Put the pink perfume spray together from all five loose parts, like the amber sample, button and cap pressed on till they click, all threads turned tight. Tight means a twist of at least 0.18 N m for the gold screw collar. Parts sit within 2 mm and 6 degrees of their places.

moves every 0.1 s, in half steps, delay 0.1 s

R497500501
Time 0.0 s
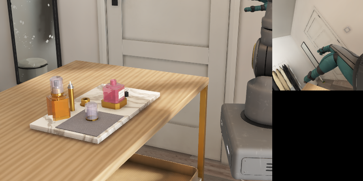C519 R586544579404495529529471591081t513490603i520589604m505590605e588501501

hold
Ri501500500
Rm501500500
Ri502500500m502500500
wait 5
R492502505500498496500
R472510515501492484500
R432526533504482463500
R378546551510468435500
R324564562524454409500
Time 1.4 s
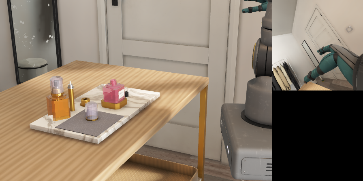C519 R582545581403501526524469592081t513490603i520589604m505590605e588501502

R275578558542438387500
R238582542567424374500
R212576516591414373500
R203560489610408385500
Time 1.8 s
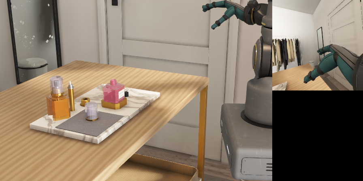C519 R547560589417556501466450580081t513490603i520589604m505590605e585501510

R209538460621408404500
R233516440619414426500
R272496431608426447500
R325486436585442466500
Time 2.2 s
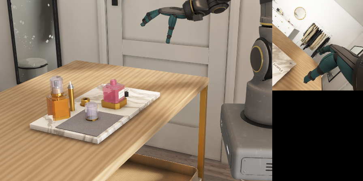C519 R504567584453587516414451515081t513490603i520589604m505590605e578502514

R386486452557462481500
R440490472
hold
hold
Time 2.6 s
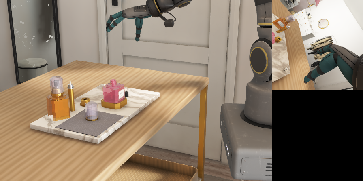C519 R487566577458584533409461483081t513490603i520589604m505590605e575503514

hold
hold
R493512503496500495500t500503501i500494501m500496500
R489526507492500490500t500509501i500488501m500491500
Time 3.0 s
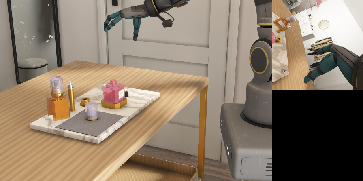C519 R486565577457584534410461482081t513490603i520589604m505590605e575503514

R477546514487500483500t500511501i500486501m500488500
R471564520482500477500t500512500i500488500m500488500
R464580524477500469500t500511500i500489500m500488500e443536561
R460590527472498466500t500511500i500489500m500488500
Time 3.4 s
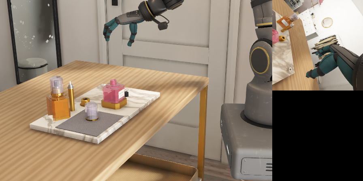C519 R482574579467591526406471484056t513504605i520571606m505574605e570506522

R455594526471498463500t500513500i500490500m500488500
R455596526471498463500t500511500i500495500m500493500
R458594526473500464500t500504500i500496500m500495500
R462588523475500468500t500503500m500497500
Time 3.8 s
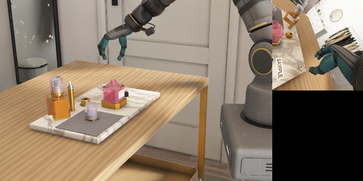C519 R477588582484598512402485486035t513516605i520562606m505564605e560513529

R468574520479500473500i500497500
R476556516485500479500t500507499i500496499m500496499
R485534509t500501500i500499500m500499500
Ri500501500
